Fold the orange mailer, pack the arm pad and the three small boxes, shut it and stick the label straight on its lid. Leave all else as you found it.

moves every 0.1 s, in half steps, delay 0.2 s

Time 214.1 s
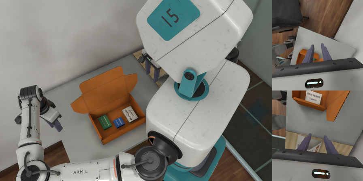C555 R514739443496600499453499588057e588661466 L400725358500600500414500551031e424655286

R563502609498564501507
R567506607500562500500
R571508606502562499507
R573510605502562499500
R574510604502560499505
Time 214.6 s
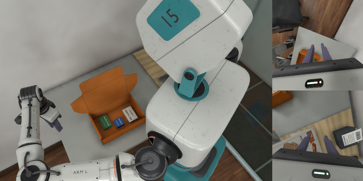C555 R532740474494600500513501599067e608658460 L400724358500600500414500551031e424655286

R574510604504558499500
R573510603507556503506
R576512603510554508500
R576512603514552510506
R578512602517548510500
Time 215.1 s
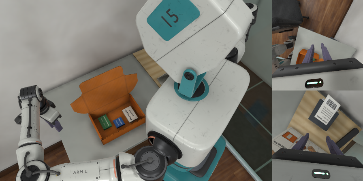C555 R552743503493599507564499577078e616657456 L400724358500600500414500551031e424655286

R578512602517546510506
R575516601517546510500
R570522595517542510504
R559548571513530508500
R545568547508516504500
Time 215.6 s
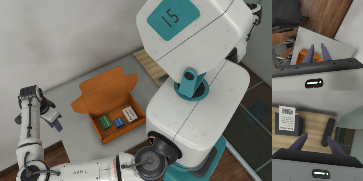C555 R574748531490596525591499541094e618656454 L400724358500600500414500551031e424655286

R523548526506506501500
R506518508
hold
hold
R497502499500500500500
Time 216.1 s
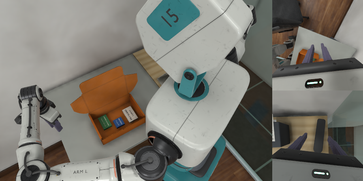C555 R580757538490595530594500533094e614659456 L400724358500600500414500551031e424655286

hold
R499512498
R502536499
R504552502
R505554504
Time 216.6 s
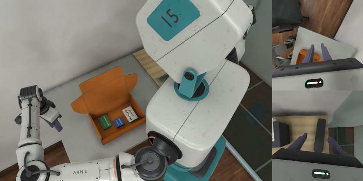C555 R580761538490595530594500533094e613661457 L400724358500600500414500551031e424655287

R504548502
R500536500
R500522500
hold
hold
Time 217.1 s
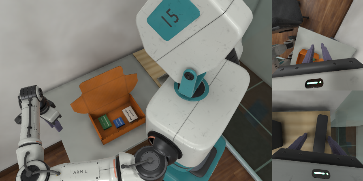C555 R581772538490595529594500533094e608666459 L400724358500600500414500551031e424655287

R500500500500500500460
R500500500500500500460
R500500500500500500460
hold
R500500500500500500460
R500500500500500500480
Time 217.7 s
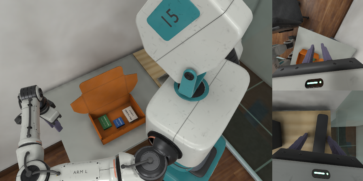C555 R581772538490595530594500533069e608666459 L400724358500600500414500551031e424655287

hold
hold
hold
hold
hold
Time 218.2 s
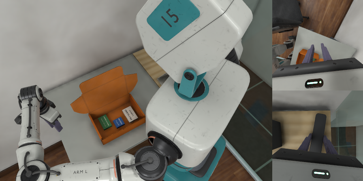C555 R581772538490595530594500533052e608666459 L400724358500600500414500551031e424655287

hold
R491468494
R481436484500498500500
R464424462498492501500
R444426439498484501500
R432432426500478500500
R426438417498470501500
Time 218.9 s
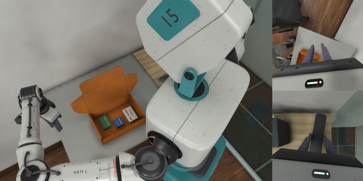C555 R575759532489595529593500537052e617658455 L400724358500600500414500551031e424655287

R425442413498460501500
R425442413498452501500
R426442410497446499500
R426442407497440499500
R425442406498436501500
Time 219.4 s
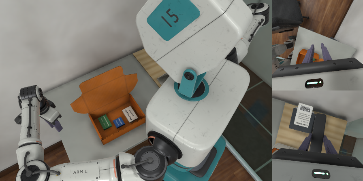C555 R555742509479595524574499568052e625652449 L400724358500600500414500551031e424655287

R425442406498436501500
R428444406497434499500
R428444406497434499500
R429444404498436501500
R429446401498440501500
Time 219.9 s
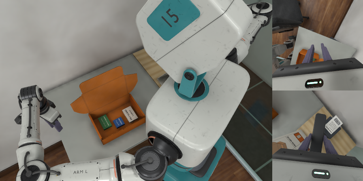C555 R535726483471595508522499597052e623652450 L400724358500600500414500551031e424655287

R432454398498446501500
R437466395497454499500
R441476390498464501500e442512535
R444482388498472501500e436506534
R446488387498478501500e425508532
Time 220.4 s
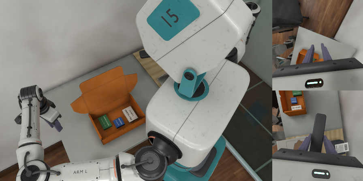C555 R517714455471595492472500596052e610656459 L400724358500600500414500551031e424654287

R446496387498482501500e410512531
R443506389498484501500
R439516394498486501500
R432532406498490501500
R427550419498494501500
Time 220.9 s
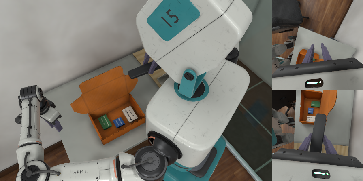C555 R502713424473595487454499589052e583660467 L400724358500600500414500551031e424655287

R423564431498496501500
R420572441
R418576445e406540470
R419578446
R420580448
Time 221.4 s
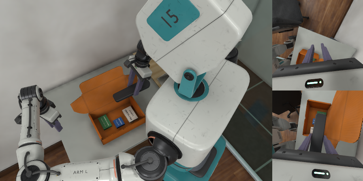C555 R481729403474595485450500586052e552671462 L400724358500600500414500551031e424655287

R425582452
R445586465
R469592483
R488596496
R497592502
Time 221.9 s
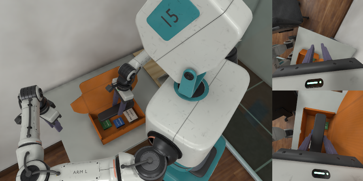C555 R462752390474595485450500586052e535684450 L400725358500600500414500551031e424655287

R501568504
R503540505500498500515
R501518504500498500509
hold
hold
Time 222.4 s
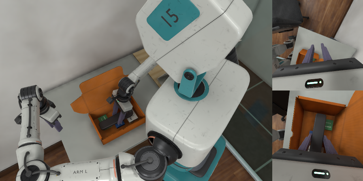C555 R462770390474595484449500586052e537691447 L400724358500600500414500551031e424655287

hold
hold
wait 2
R500450500
R504400502500500500497 L502496506500502500493
R521386510501500497507e504440534 L515470536502514503500
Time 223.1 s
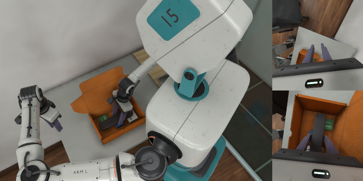C555 R462770390474595484449500586061e537690448 L400725358500600500414500551031e424655287

R542394522501500494490 L525444568507528507487
R567404537499500491500 L532432582508534509500
R585414549499500488488 L532430582508534509480
R584416559499498488500 L531430583507534507500
R573416566499498488494 L531432583509534506497e508466558
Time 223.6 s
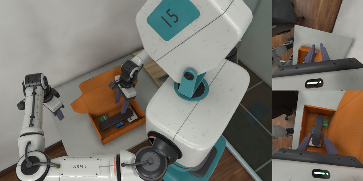C555 R473740396477596484450502586048e546674459 L405712372495600505427493568010e424650297

R553416577501498487500 L536438584509532506500
R535418585501498487494 L544446584507526507500
R515430592499500488500 L557466582506518505500
R501450589499500488496 L571488578
R495496574500500490500 L577502576e525492568
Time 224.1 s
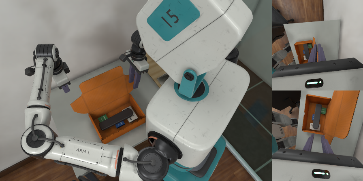C555 R487718417486598485449506586034e561662466 L416695396492599514450484585005e428642314

R494536551502500492500 L575506570500500500500e529488567
R497536527 L547504543e519496538
hold
hold
R500500500
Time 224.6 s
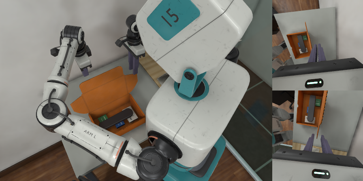C555 R486719432493598484449510586030e562662466 L433696412491599514452483586005e433641328

R501504502500500500497 L505500504
R502518499500498500500 L532504519
R502532496500498500504 L560512534500502500500
R505538497 L567532534
R503534498501498502476 L556546525
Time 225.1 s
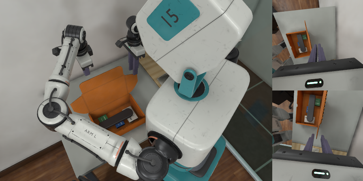C555 R486722432493599485449509585024e562664466 L437696414492599515452483586005e435641332

R501522497 L530532511
L508510502502500499500
hold
L502500496
L518502466
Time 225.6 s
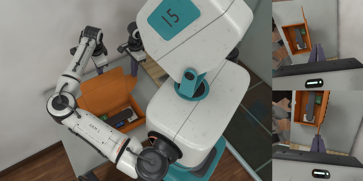C555 R487727431492599485448509585002e563665466 L447703419492598515452483586005e437644335

L533508436e473492451
L533522436e475500454
L527538447
L520554462
L507550475
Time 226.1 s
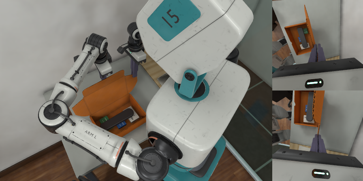C555 R487727430493599486447508584002e562665466 L454705407491598517452481586005e431645326

L468512486
R501508509497504499500 L424478492
L394460488
L397450481
L397466464
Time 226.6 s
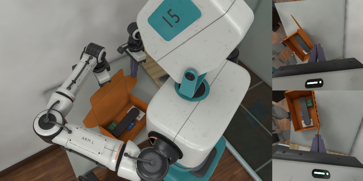C555 R487727431492598484447509584002e563665466 L445706402492599515452483586005e429646319

L398492454499500498513e486500444
L408526459491500487500e492512478
L426554471482500474524e501526523
L455580485478502469500e509542552
L477588494481502472500e516544562
